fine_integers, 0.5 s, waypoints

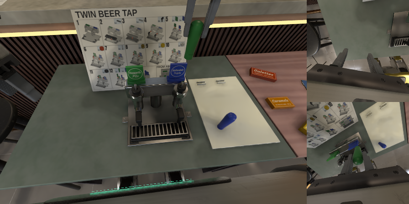R 392 -133 293, 0 -1 -100, -27 -96 1, 29. L 321 274 210, 0 0 -100, -35 -94 0, 59. Base. Head -6 55. Camera 112 -8 428, 57 -6 -82, -10 -99 0
39197,-13297,29288,31043,-4255,-23,2853,32120,27354,21013,30918,-5504,-32,5948,0,0,0,-1049,9613

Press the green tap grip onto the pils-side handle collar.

34529,74,29138,31085,-4249,-29,2568,32118,27361,20997,30913,-5502,-25,5948,-13,3,0,-1076,9597
